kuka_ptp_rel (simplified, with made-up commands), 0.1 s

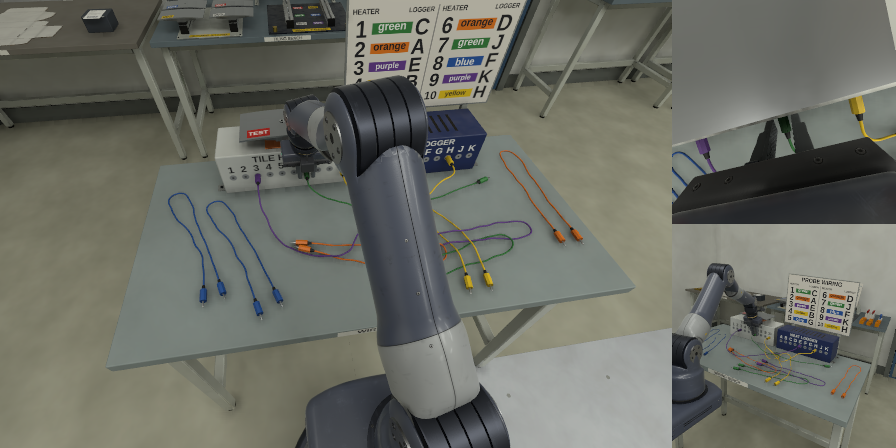R joints -12 51 63 -4 49 14, 678 131 65, 31 0 -95, 1 -100 0, 23. Torso joints 447. Base. Head -9 50. Camera 17 161 648, 63 -11 -77, -15 -99 1

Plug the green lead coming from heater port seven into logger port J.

PTP_REL {A1 0.05, A2 -0.26, A3 0.00, A4 0.04, A5 0.25, A6 -0.08}
GRIP(28.1)
